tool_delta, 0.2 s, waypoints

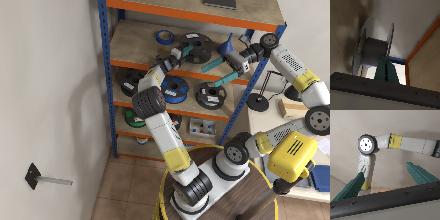R 260 699 749, -85 41 -34, -24 27 93, 110. L 227 860 1127, 64 1 77, 1 -100 1, 3. Camera 945, 8 78 62, 99 -11 0

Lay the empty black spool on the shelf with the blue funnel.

R500500500500500500500 L502500498499500500497
